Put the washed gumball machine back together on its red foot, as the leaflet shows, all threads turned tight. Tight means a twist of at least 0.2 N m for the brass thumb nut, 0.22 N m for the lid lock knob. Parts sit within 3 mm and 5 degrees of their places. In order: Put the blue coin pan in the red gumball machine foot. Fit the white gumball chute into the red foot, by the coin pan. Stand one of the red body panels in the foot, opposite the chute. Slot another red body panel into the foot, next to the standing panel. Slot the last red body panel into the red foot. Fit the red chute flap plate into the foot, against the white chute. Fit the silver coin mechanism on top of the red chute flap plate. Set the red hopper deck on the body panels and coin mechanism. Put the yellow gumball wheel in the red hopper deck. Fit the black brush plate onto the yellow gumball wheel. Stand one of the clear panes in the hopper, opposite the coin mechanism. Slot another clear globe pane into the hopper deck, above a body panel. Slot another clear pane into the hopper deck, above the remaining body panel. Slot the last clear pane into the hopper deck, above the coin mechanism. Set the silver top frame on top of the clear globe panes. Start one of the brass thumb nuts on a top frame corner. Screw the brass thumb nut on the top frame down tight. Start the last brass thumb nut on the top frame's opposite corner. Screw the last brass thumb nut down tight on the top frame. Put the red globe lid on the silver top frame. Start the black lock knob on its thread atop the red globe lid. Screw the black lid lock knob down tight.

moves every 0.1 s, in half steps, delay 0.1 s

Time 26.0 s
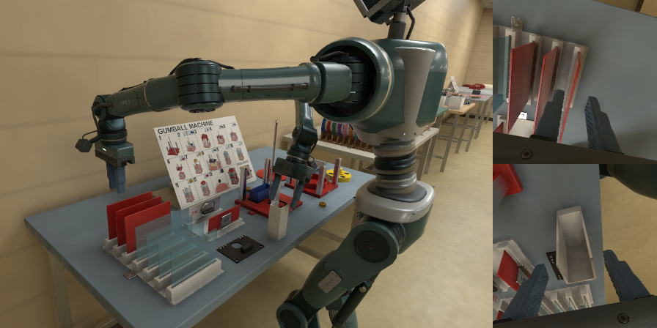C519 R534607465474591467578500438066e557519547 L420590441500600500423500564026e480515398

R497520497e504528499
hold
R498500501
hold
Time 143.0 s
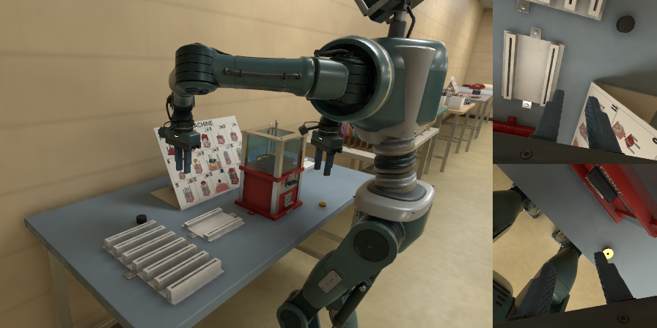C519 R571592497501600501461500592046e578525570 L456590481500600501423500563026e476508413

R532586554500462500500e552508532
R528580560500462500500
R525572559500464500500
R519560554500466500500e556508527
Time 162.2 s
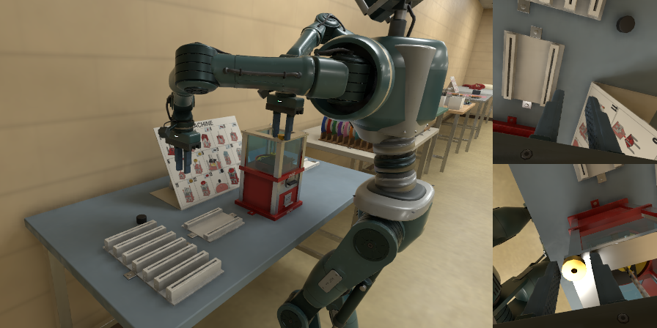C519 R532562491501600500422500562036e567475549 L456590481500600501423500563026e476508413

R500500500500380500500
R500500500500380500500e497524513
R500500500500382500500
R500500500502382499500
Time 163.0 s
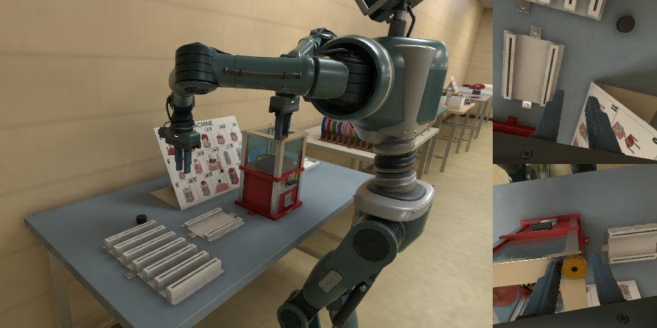C519 R532561491500600500453500412036e566487555 L456590481500600501423500563026e476508413

R500500500500380500500
R500500500502388499500
R500502500502430499500
R500500500500474500500
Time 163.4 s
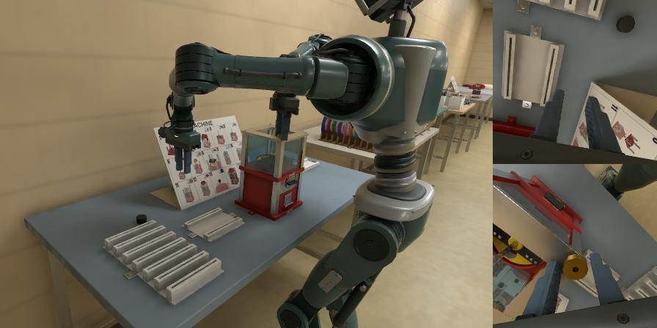C519 R532561491500600500532500405036e565491557 L456590481500600501423500563026e476508413

hold
R500500500
R500500500500500500464
hold
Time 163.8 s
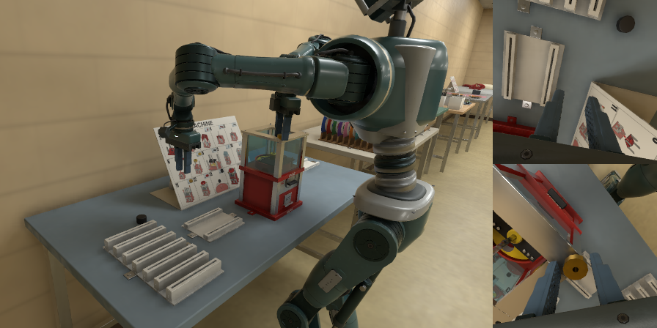C519 R532562491500600500537500407036e565492557 L456590481500600501423500563026e476508413

R500500500
hold
R498500501500508500500e500492497
R498502501500550500500e502484496
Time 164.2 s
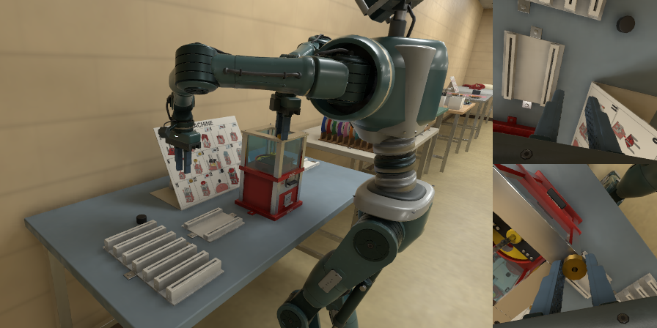C519 R532561491500600500536500407026e565492557 L456590481500600501423500563026e476508413

R498502501500594500500
R498502501500616500500
R498502501501618502500
R498502501501618502500
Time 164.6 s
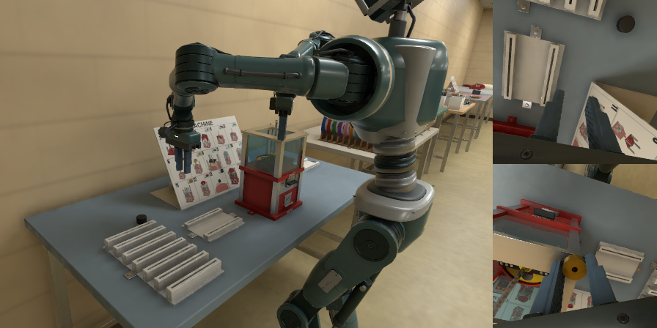C519 R532562491501600500471500404026e565489556 L456590481500600501423500563026e476508413

R498502501500620500500e502474490
R500502500500620500500
R500502500501620502500
R500502500501620502500
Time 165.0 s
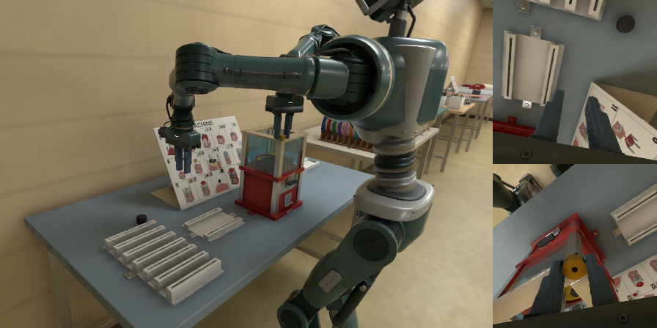C519 R532562491501600500408501461026e566484554 L456590481500600501423500563026e476508413

R499502498500620500500e504472486
R499502498498618501500
R497502500501618502500
R497502500501620502500
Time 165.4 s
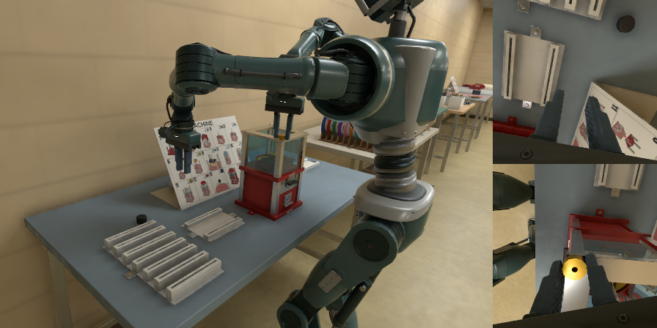C519 R532562491501600500411501546026e567478551 L456590481500600501423500563026e476508413

R497502500501620502500e505466478
R497502500500620503500
R497502500500620503500
R497502500501618502500
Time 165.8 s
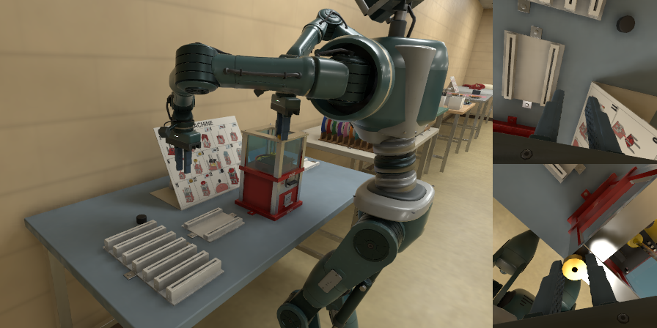C519 R532562491501600500479500598026e568472547 L456590481500600501423500563026e476508413

R497502500500618500500e506462464
R497502500500620500500
R497502500501620502500
R497502500501618502500
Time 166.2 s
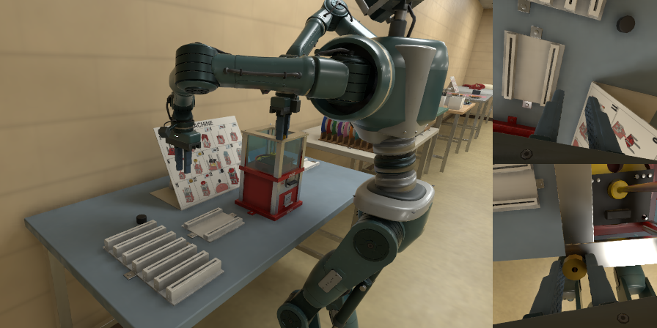C519 R532562491501600499562500579026e569464541 L456590481500600501423500563026e476508413

R497502500500618500500
R497502500500620500500
R497502500500612500500
R498502501503570500500
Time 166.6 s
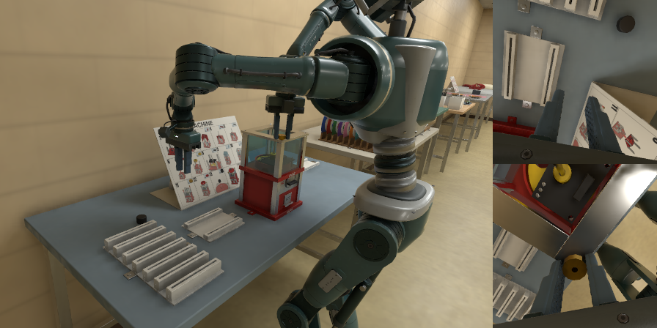C519 R532562491501600499600499503026e572457532 L456590481500600501423500563026e476508413

R500502500503526500500
R500502500500504500500
hold
R500502500500500500510
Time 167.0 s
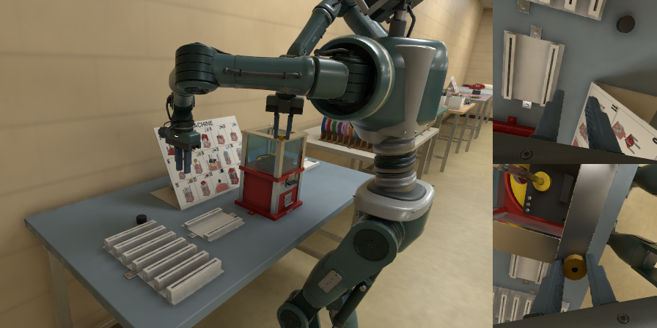C519 R532562491501600500598499482026e573454527 L456590481500600501423500563026e476508413

R500502500500500500509
hold
R500500500
R500500500500490500500
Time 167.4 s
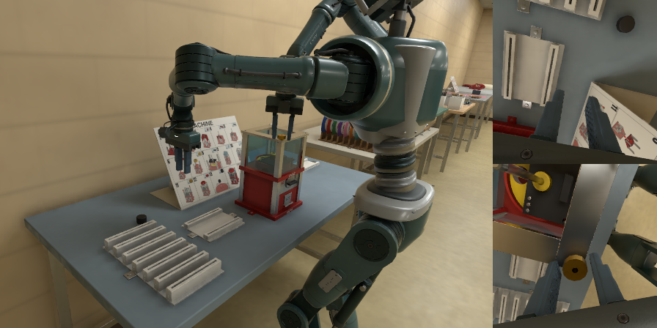C519 R532562491501600500598499482035e573454527 L456590481500600501423500563026e476508413

R500500500500452500500
R500500500500408500500
R500500500500386500500
R500500500500384500500
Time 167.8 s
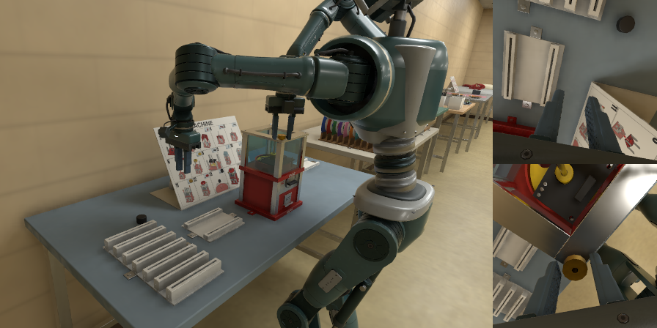C519 R532562491501600500596499527035e572457531 L456590481500600501423500563026e476508413

R500500500500384500500
R500500500500382500500
R498500501500382500500
R498500501500384500500
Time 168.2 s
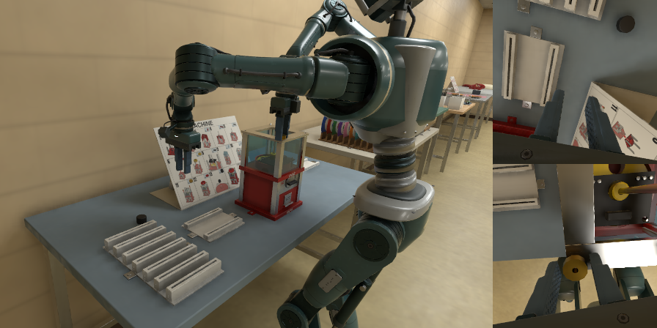C519 R532562491501600500542500591035e569465541 L456590481500600501423500563026e476508413

R500500500500384500500
R500500500500382500500
R500500500502382499500e494530521
R500500500500384500500
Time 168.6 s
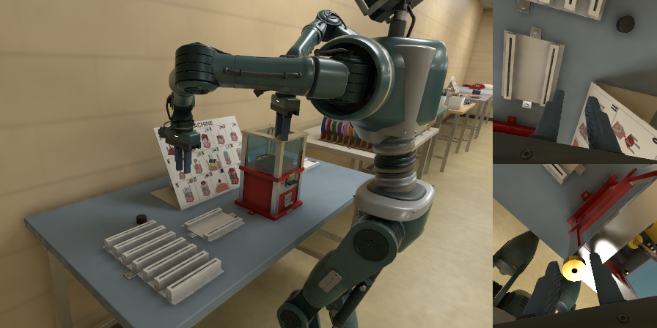C519 R532562491501600500458500591035e568473548 L456590481500600501423500563026e476508413

R500500500500384500500
R500502500500382500500e496526514
R500500500500382500500
R500500500502382499500
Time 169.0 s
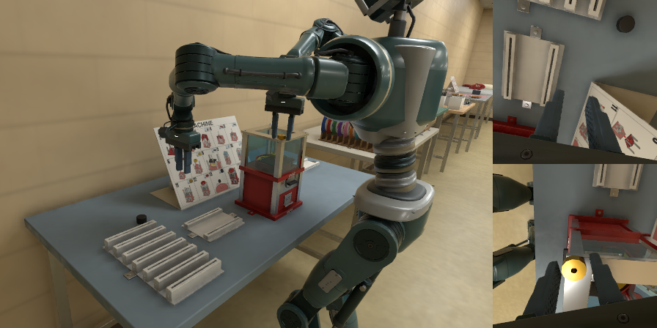C519 R532562491500600500404500527035e566479552 L456590481500600501423500563026e476508413

R500500500502384499500
R500500500500384500500
R500500500499382498500e498522510
R500502500500382497500
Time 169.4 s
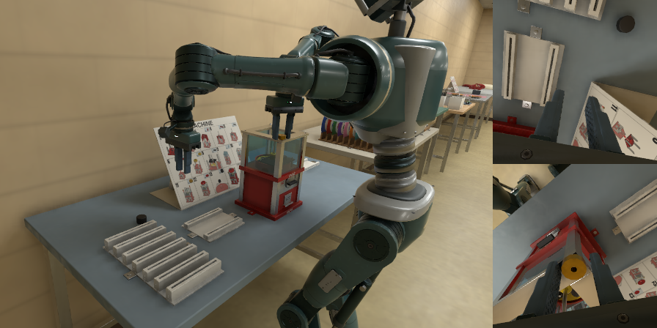C519 R532562491500600500417500445035e566485554 L456590481500600501423500563026e476508413

R500500500500382500500
R500500500500382500500
R500500500500382500500e499514506
R500500500500392500500
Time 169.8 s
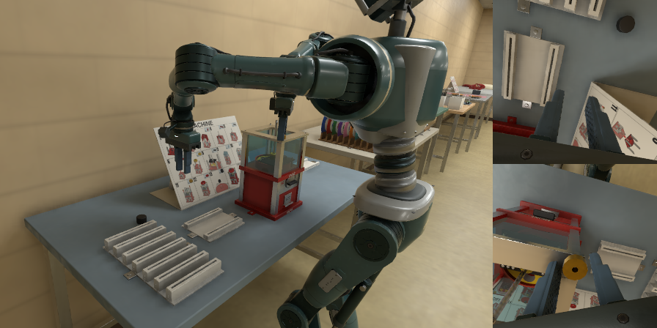C519 R532562491500600500488500401035e565490556 L456590481500600501423500563026e476508413

R500500500500432500500
R500500500500474500500
hold
hold
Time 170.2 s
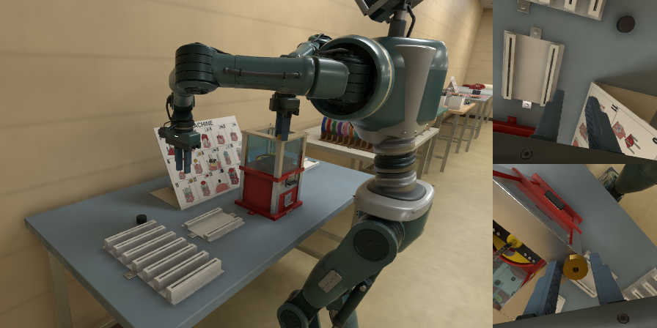C519 R532562491500600500530500405035e565491557 L456590481500600501423500563026e476508413

R500500500500500500465
hold
hold
hold
R498500501500508500500
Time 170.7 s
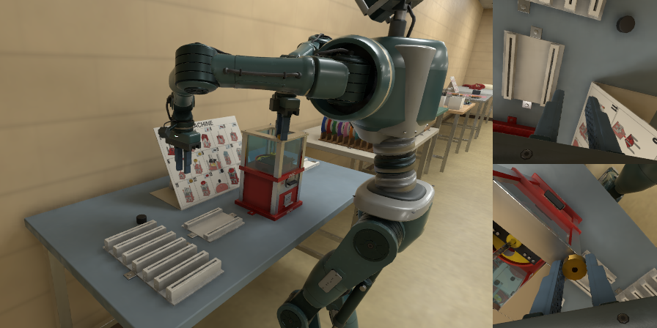C519 R532562491500600500530500405026e565491557 L456590481500600501423500563026e476508413

R498500501500548500500
R498502501500592500500
R498502501500614500500e501478492
R498502501500618500500
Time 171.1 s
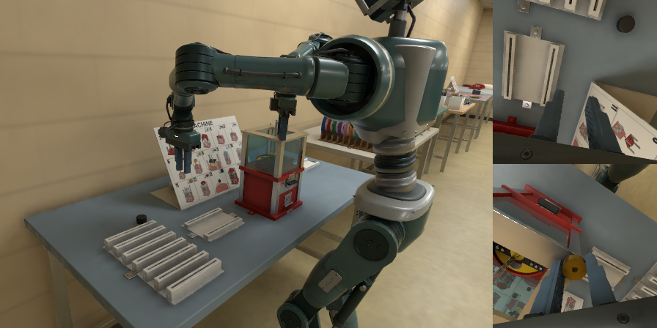C519 R532562491500600500497500400026e565490556 L456590481500600501423500563026e476508413

R500502500500618500500
R500502500500620500500
R500502500500618500500
R500502500500618500500e503474487
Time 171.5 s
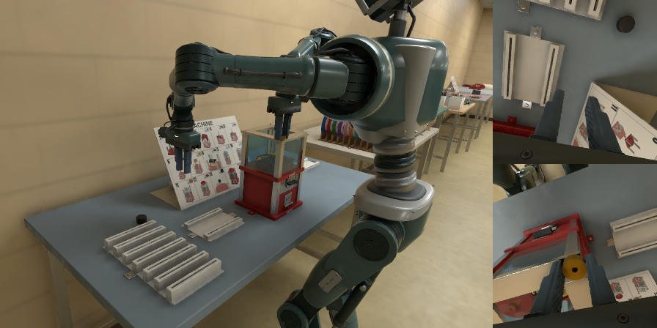C519 R532562491500600500421500438026e566486555 L456590481500600501423500563026e476508413

R500502500500618500500
R499502498500618500500
R499502498500618500500
R499502498500618500500e503470482
